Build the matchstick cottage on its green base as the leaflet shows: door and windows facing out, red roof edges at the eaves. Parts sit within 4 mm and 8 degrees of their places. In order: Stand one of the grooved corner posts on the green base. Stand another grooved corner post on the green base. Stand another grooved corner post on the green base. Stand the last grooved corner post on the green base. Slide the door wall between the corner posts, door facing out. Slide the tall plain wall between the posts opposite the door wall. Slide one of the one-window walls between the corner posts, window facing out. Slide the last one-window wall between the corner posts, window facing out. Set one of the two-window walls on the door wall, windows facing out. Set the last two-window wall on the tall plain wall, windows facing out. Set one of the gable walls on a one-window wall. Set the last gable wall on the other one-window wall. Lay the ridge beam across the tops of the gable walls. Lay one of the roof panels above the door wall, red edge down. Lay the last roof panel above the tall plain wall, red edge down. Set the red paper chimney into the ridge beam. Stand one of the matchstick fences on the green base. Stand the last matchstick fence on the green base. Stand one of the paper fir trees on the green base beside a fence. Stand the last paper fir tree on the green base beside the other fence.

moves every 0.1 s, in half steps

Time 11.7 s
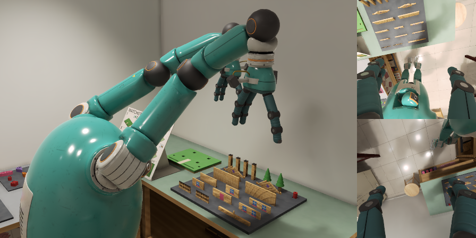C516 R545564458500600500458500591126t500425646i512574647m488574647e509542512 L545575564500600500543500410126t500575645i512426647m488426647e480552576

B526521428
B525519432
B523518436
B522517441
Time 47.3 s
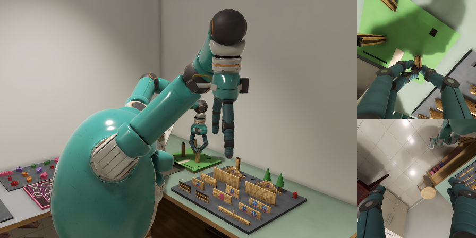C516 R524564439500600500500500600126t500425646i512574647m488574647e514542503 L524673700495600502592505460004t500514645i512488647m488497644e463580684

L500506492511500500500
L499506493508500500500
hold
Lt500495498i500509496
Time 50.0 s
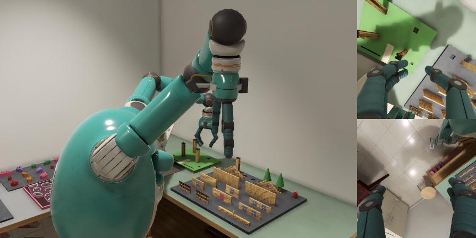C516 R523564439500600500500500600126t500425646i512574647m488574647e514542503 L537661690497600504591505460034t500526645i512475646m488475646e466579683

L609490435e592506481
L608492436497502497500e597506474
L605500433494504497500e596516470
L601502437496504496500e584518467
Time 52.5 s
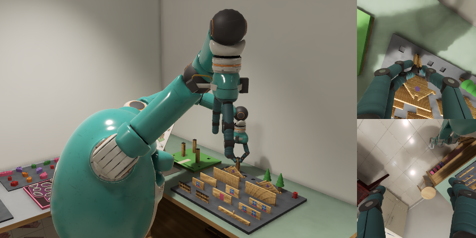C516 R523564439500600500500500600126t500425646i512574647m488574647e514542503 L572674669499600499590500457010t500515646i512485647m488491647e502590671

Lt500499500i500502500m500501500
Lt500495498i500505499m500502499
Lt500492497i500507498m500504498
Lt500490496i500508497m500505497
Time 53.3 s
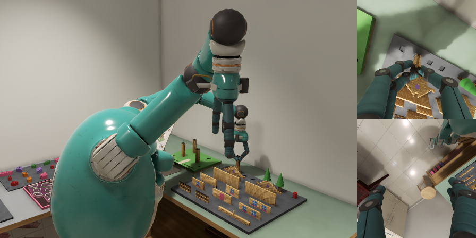C516 R524564439500600500500500600126t500425646i512574647m488574647e514542503 L573671669499600499590500457002t500511645i512486647m488498644e502589671

L496474507500494500500
L490472518500484503500
L482472528500468503500
L478480535500450503500
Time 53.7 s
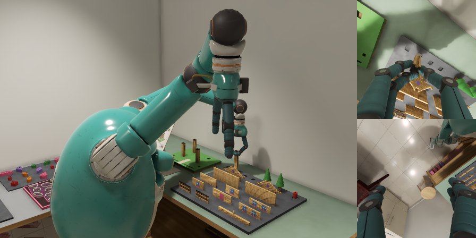C516 R524564439500600500500500600126t500425646i512574647m488574647e514542503 L571665673498600499595501468002t500511645i512486647m488498644e499586672

L475488538500436506500
L474492539498428507500
L475496538497424506500e487494507
L475498538497422506500e484494507
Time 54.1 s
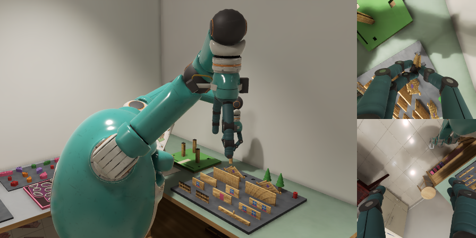C516 R524564439500600500500500600126t500425646i512574647m488574647e514542503 L566663680496600497599505512002t500511645i512486647m488498644e496585674

L475496538498422504500e483494508
L475498538497422503500
L476498539494422503500
L475500540494422503500
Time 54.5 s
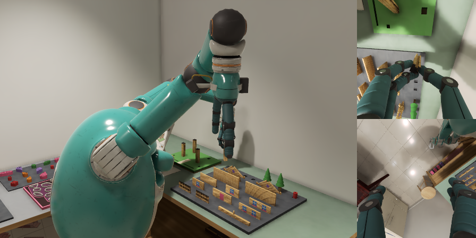C516 R523564439500600500500500600126t500425646i512574647m488574647e514542503 L560663689496600491571509570002t500511645i512486647m488498644e492585676

L474500539494422503500
L474500539496422501500t500494498i500510496
L474500539494422500500
L474500539494422500500
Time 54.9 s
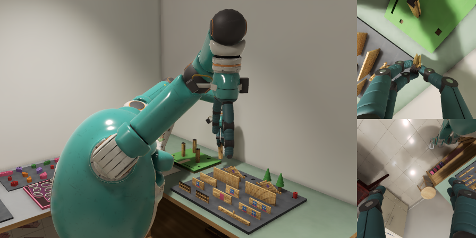C516 R524564439500600500500500600126t500425646i512574647m488574647e514542503 L554663697502599486521513597002t500511645i512486647m488498644e486585679

L474500539494422500500
L474500536494422497500
L474500536496422496500
L472500537496422496500
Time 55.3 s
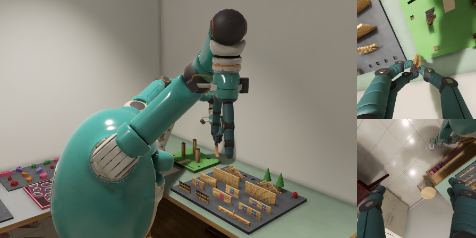C516 R524564439500600500500500600126t500425646i512574647m488574647e514542503 L549663705512598486465517592002t500512645i512486647m488498644e478583682

L472502537496424496500
L474504536496424496500
L475506535496430496500
L475512535499442496500
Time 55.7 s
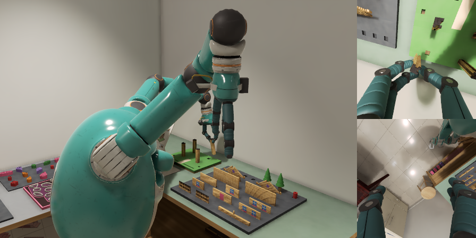C516 R523564439500600500500500600126t500425646i512574647m488574647e514542503 L543663713521597492423521560002t500512645i512486647m488498644e469581683

L478520532500460497500
L487528521500478500500
L493526513500490500500
hold
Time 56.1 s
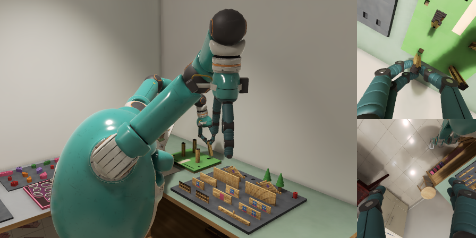C516 R524564439500600500500500600126t500425646i512574647m488574647e514542503 L540668718523597497412522543002t500512645i512486647m488498644e468582684

hold
hold
hold
hold
L497502497499502499500
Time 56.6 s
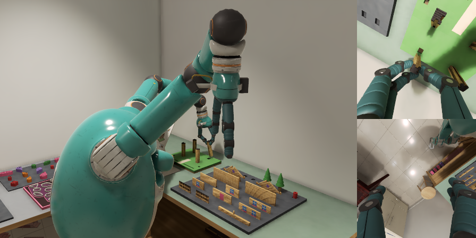C516 R523564439500600500500500600126t500425646i512574647m488574647e514542503 L540669718523597497412522543002t500512645i512486647m488498644e468582684

L493504496
L489504494496500498500
L489504494496500498500
L490504496497502497500
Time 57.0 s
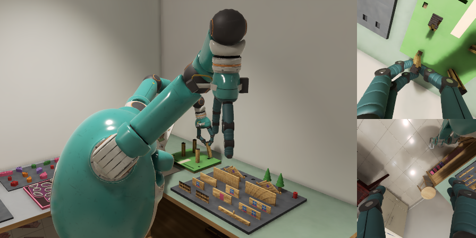C516 R523564439500600500500500600126t500425646i512574647m488574647e514542503 L538670717525597495413524543002t500512645i512486647m488498644e466582684

L492504494497502497500
L492504494497500497500
L494506497
L497506500
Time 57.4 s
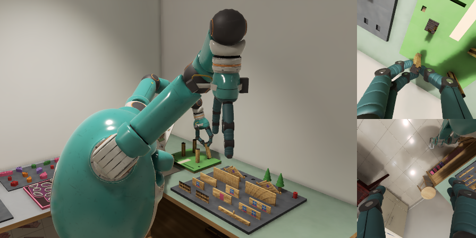C516 R523564439500600500500500600126t500425646i512574647m488574647e514542503 L537670716526596493414527543002t500512645i512486647m488498644e465581684

L496506501
L494504500
L494502500499500501500
L497502500500502503500
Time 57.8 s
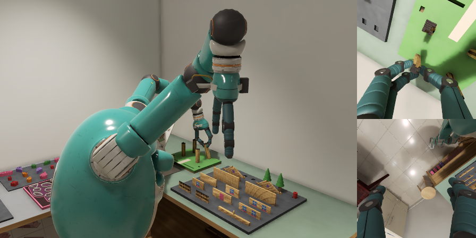C516 R523564439500600500500500600126t500425646i512574647m488574647e514542503 L536671716526596493414527543002t500512645i512486647m488498644e464581684

L503502500500502508500t500495498i500511496
L510504499501500513500
L516504499502500514500e536506494
L514504500502500514500e537504492
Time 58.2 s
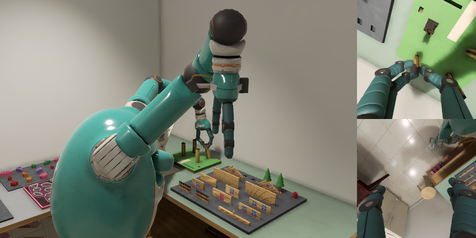C516 R524564439500600500500500600126t500425646i512574647m488574647e514542503 L537672716518598493412519544002t500512645i512486647m488498644e469583684

L513502499501500513500
L510504499501500513500
L513504499501500513500
L513506499501500513500
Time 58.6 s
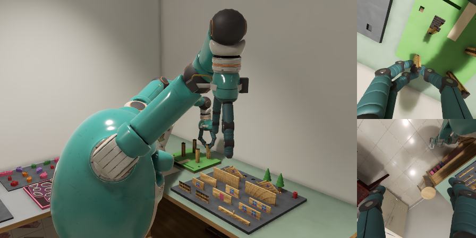C516 R523564439500600500500500600126t500425646i512574647m488574647e514542503 L539673716510599494411512544002t500512645i512486647m488498644e477584682

L509506497501500510500
L504504499
L503502500500500503500
L500502500
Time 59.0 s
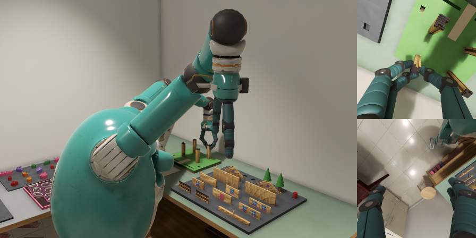C516 R523564439500600500500500600126t500425646i512574647m488574647e514542503 L541674716504600494410506544002t500512645i512486647m488498644e481586681

hold
Li500509496
Lt500498500i500504499
Lt500501500i500499500m500499500
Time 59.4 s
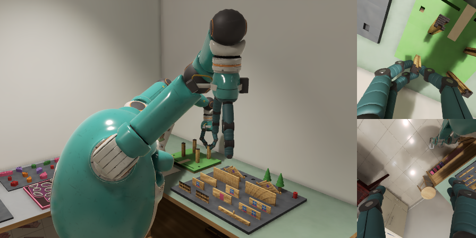C516 R523564439500600500500500600126t500425646i512574647m488574647e514542503 L541674716504600494410506544003t500512645i512486647m488498644e481586681

L500500500t500502500i500498500m500498500
Lt500503500i500497500m500496500
Lt500504500i500496500m500495501
Lt500510500i500491500m500484502
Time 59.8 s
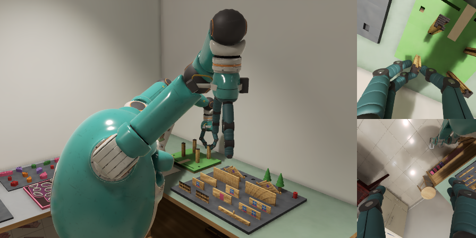C516 R524564439500600500500500600126t500425646i512574647m488574647e514542503 L541674716504600494410506544011t500516645i512482647m488494644e481586681

Li500494500m500484502
Lm500486502
hold
hold
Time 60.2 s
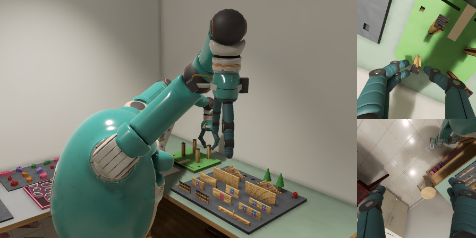C516 R524564439500600500500500600126t500425646i512574647m488574647e514542503 L541674716504600494410506544029t500524645i512477647m488478647e481586681

Lm500498500
hold
L499488501
L499472501
L499456487500502500500
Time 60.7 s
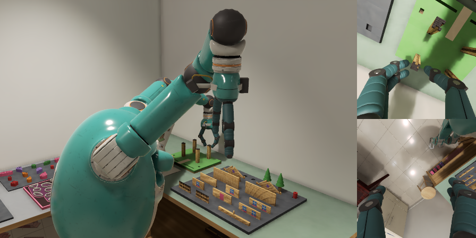C516 R524564439500600500500500600126t500425646i512574647m488574647e514542503 L540670716504600494410506544029t500524645i512477647m488477646e480585682

L501448469500506500500
L503458439500518500500
L504480411500532500500
L506498390500550500500
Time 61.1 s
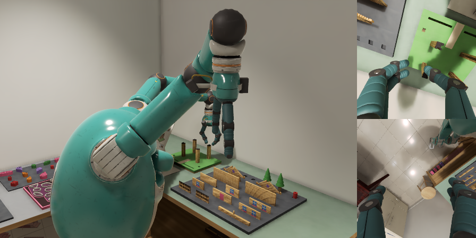C516 R523564439500600500500500600126t500425646i512574647m488574647e514542503 L541663704503600494417506555029t500524645i512477647m488477646e473580682

L507506383500562500500
L509508381500566500500
L507510383500566500500
L507510380500568500500
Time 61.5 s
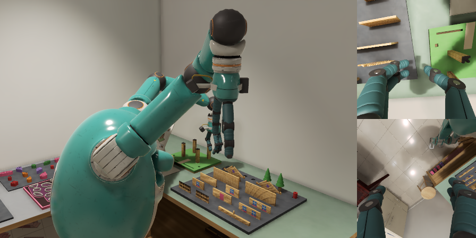C516 R523564439500600500500500600126t500425646i512574647m488574647e514542503 L542665675500600494457505590029t500524645i512477647m488477646e472579682

L507510380500568500500e531496489
L507508383499568499500e537496487
L507508383499568499500e548496484
L506512381500568500500
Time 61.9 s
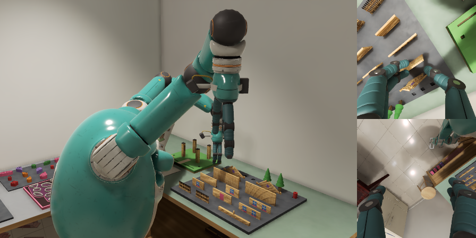C516 R524565439500600500500500600126t500425646i512574647m488574647e514542503 L544667650498600495506505600029t500524645i512477647m488477646e480578680

L509508379499568499500
L507510380499568499500
L506512381500566500500
L506510384500564500500e578502454
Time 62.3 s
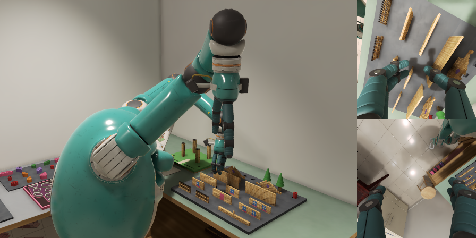C516 R523564439500600500500500600126t500425646i512574647m488574647e514542503 L545669627497600496548505587029t500524645i512477647m488477646e495579674

L507512388499558499500e575504451
L507518400499544499500e569506448
L504528417499530501500
L504528444499516499500
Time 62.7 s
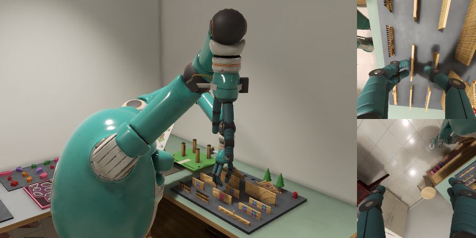C516 R523564439500600500500500600126t500425646i512574647m488574647e514542503 L546673604496600497576505564029t500524645i512477647m488477646e510581663

L499534473
L499522493
hold
L500500500
hold
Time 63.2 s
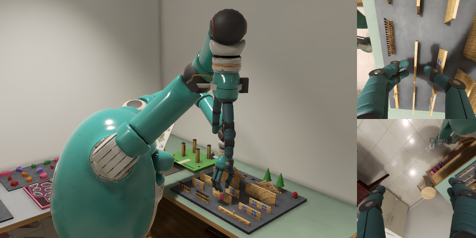C516 R523564439500600500500500600126t500425646i512574647m488574647e514542503 L546677602496600497577505564029t500524645i512477647m488477646e513583660

L500502500t500498500i500504499m500502500
L500512500t500495500i500506499m500505500
L499526499i500506500
L497532497t500495500i500505500m500505500
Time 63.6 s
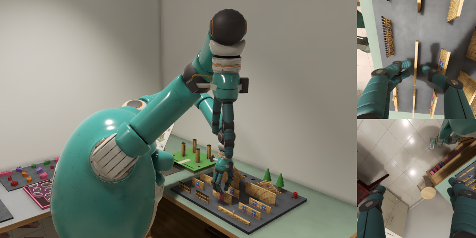C516 R523564439500600500500500600126t500425646i512574647m488574647e514542503 L546681602496600497577505564020t500520645i512482647m488481646e514585660

L499530499t500495500i500505500m500505500
L500520500t500495500i500505500m500505500
Lt500495500i500505500m500505500
Lt500495500i500505500m500505500
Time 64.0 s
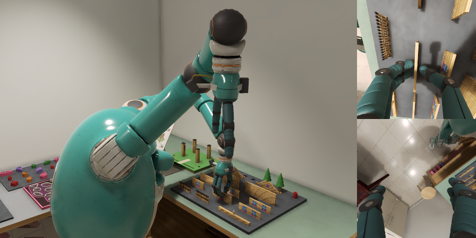C516 R523564439500600500500500600126t500425646i512574647m488574647e514542503 L546684602496600497577505564009t500514645i512488647m488487647e515587659

Lt500495500i500505500m500505500
Lt500495500i500505500m500505500
Lt500495500i500505500m500505500
Lt500501500i500500499m500502500
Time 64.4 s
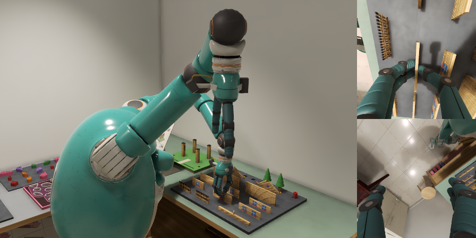C516 R523564439500600500500500600126t500425646i512574647m488574647e514542503 L546684602496600497577505564002t500510646i512491647m488491647e515587659

Lt500496498i500504498m500503498
Lt500490495i500508496m500507496
Lt500486493i500510496m500509496
hold
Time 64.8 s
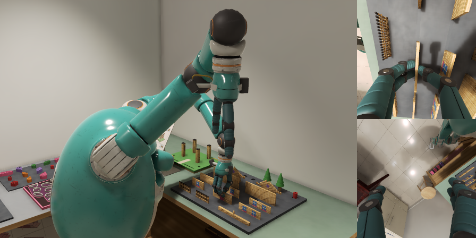C516 R524564439500600500500500600126t500425646i512574647m488574647e514542503 L546684602496600497577505564000t500509645i512492646m488492646e515587659

L500492500t500488494
L500482500i500510496m500509496
L501476501
L500474503
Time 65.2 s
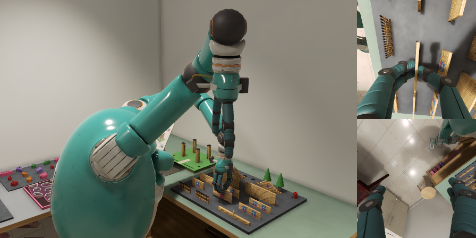C516 R523564439500600500500500600126t500425646i512574647m488574647e514542503 L546680602496600497576505564000t500509645i512492646m488492646e514586660

L497470514
L494464531
L486462558
L477464580
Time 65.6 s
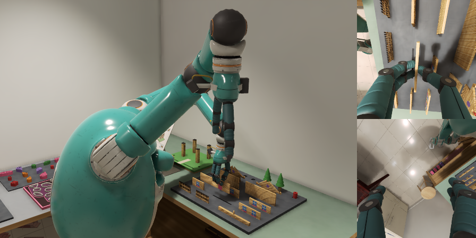C516 R524564439500600500500500600126t500425646i512574647m488574647e514542503 L544673611497600497577505564000t500509645i512492646m488492646e507582665

L471470600e415474556
L469474610501500499500
L466478612
L466478612
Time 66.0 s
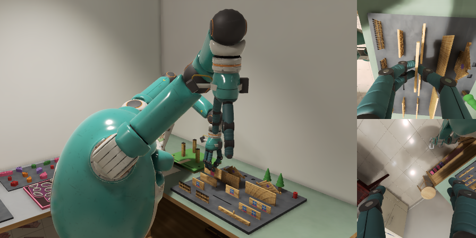C516 R524564439500600500500500600126t500425646i512574647m488574647e514542503 L537667634498600497577504564000t500509645i512492646m488492646e487578677

L467478614503500500500
L467478614
L467480614
L467478614501500499500
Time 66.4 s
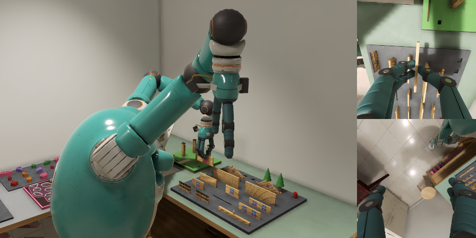C516 R523564439500600500500500600126t500425646i512574647m488574647e514542503 L531663655498600498577503564000t500509645i512492646m488492646e467577683

L466478612
L466478612503500500500
L467478614503500500500
L469478612e453504500
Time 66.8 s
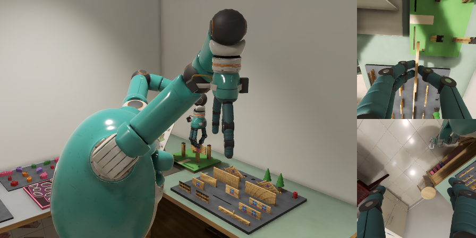C516 R523564439500600500500500600126t500425646i512574647m488574647e514542503 L523658683499600499576502564000t500509645i512492646m488492646e454577683

L467480611501500499500
L469482610503500497500
L469490601
L474500586
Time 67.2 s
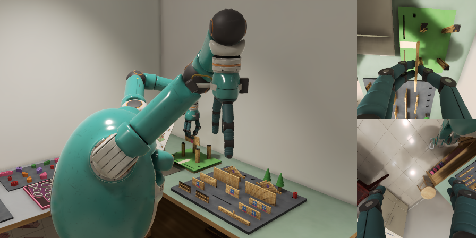C516 R523564439500600500500500600126t500425646i512574647m488574647e514542503 L516655705500600500576500565000t500509645i512492646m488492646e447577683

L483516558
L492526530
L500520511
L500508503
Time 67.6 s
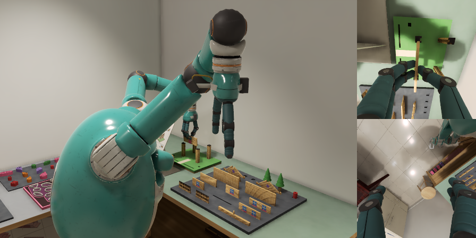C516 R524564439500600500500500600126t500425646i512574647m488574647e514542503 L515659711500600500576500564000t500509645i512492646m488492646e449577683

hold
hold
hold
L501504499501500499500
L503508500
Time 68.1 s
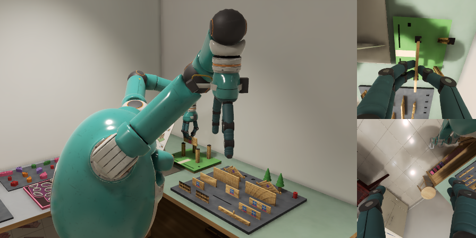C516 R524564439500600500500500600126t500425646i512574647m488574647e514542503 L515659711500600501576499564000t500509645i512492646m488492646e449577683

L503510500501498499500
L503508500
L500508500
L500506500
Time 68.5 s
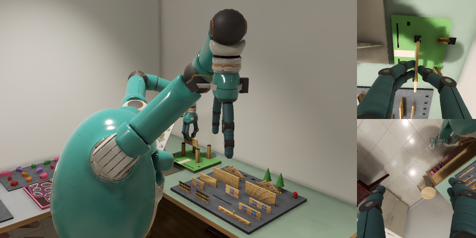C516 R524564439500600500500500600126t500425646i512574647m488574647e514542503 L515661711501600502576498565000t500509645i512492646m488492646e450577683

L500506500
L500508500
L500510500
L500500500
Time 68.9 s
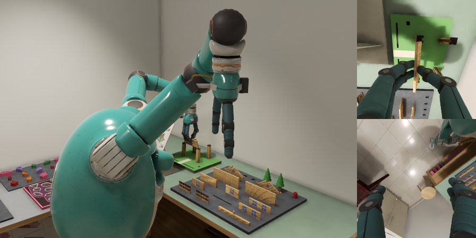C516 R523564439500600500500500600126t500425646i512574647m488574647e514542503 L515662711501600502576498565000t500509644i512491647m488492646e450577684

hold
hold
hold
hold
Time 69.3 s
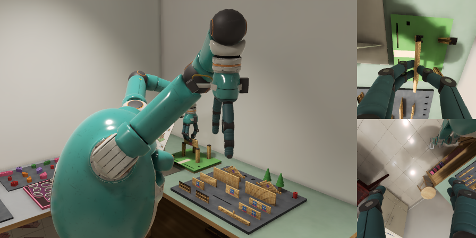C516 R523564439500600500500500600126t500425646i512574647m488574647e514542503 L515662711501600501576498565000t500509644i512491647m488491646e450577683

hold
hold
L500502500
L500506500
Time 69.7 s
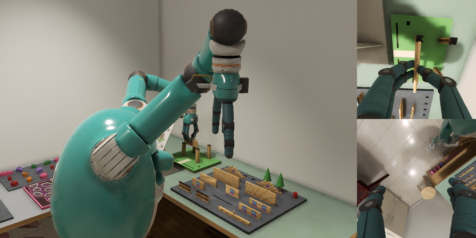C516 R523564439500600500500500600126t500425646i512574647m488574647e514542503 L515662711501600501576498565000t500509644i512491647m488491646e450577683

L499508501
L499508501
L500500500t500490496i500511495
hold
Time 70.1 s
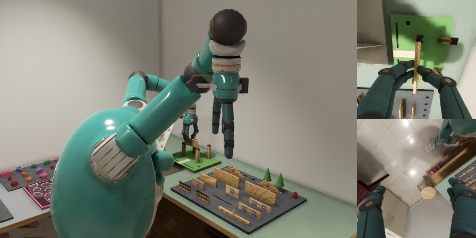C516 R523564439500600500500500600126t500425646i512574647m488574647e514542503 L515662711501600501576498565000t500509645i512491647m488492646e450577684

hold
hold
hold
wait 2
L500498500
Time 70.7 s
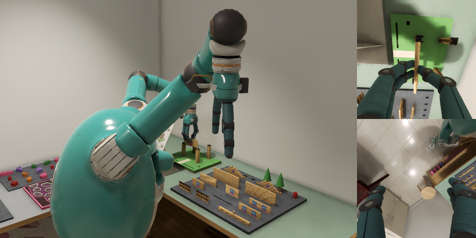C516 R523564439500600500500500600126t500425646i512574647m488574647e514542503 L515663711501600501576498565000t500509645i512491647m488492646e450577683

L500494500
hold
hold
hold
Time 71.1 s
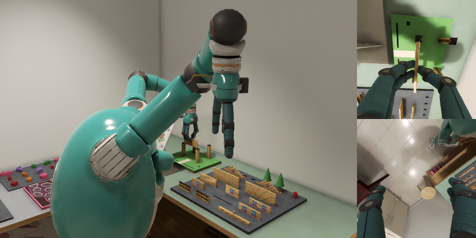C516 R523564439500600500500500600126t500425646i512574647m488574647e514542503 L515662711501600501576498565000t500509645i512492647m488492646e450577683

L500500500
hold
hold
hold
